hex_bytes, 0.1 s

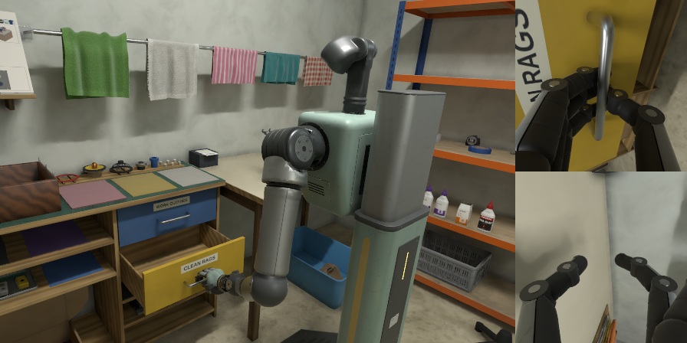R 81 397 1671, -60 36 72, -23 -93 28, 31, tips 0 -25 145, 23 102 129, 0 24 147, -23 103 129. L -172 820 1181, -61 41 68, 26 91 -31, 0, tips 0 5 143, 23 2 143, 0 -6 147, -23 2 143. Base. Camera 1286, 2 29 96, 100 -6 0

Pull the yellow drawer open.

800800800800800800C0C80080080080080080080080080080080080080080D7E0800800800FFF800800800800800800800800800800800800800800800
